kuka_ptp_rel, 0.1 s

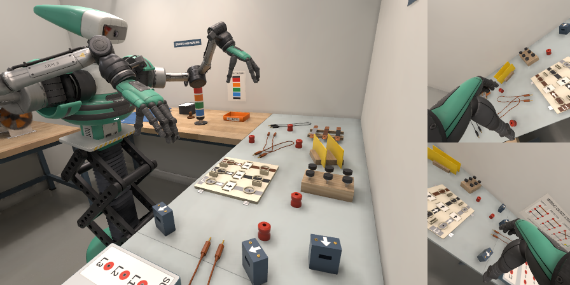R joints 100 71 -75 120 71 -80 49, 501 -249 1043, -1 0 -100, 100 0 -1, 96, tips 15 -12 123, 21 106 124, 4 106 125, -13 107 122, -28 104 102. L joints 84 50 -43 100 61 -98 35, 565 248 1116, 0 0 -100, -100 0 0, 96, tips 15 12 123, 21 -106 124, 4 -106 125, -13 -107 122, -28 -104 102. Torso joints 229. Base. Camera 870 -674 1216, -41 84 -36, 91 42 -6

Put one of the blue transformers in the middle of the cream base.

R: PTP_REL {A1 0.02, A2 0.01, A3 0.01, A4 0.05, A5 0.00, A6 -0.03, A7 0.03}
L: PTP_REL {A1 -0.02, A2 0.05, A3 0.03, A4 0.05, A5 0.03, A6 0.00, A7 0.01}
SET_base({forward 17.6, left 5.3, turn_left -0.39})
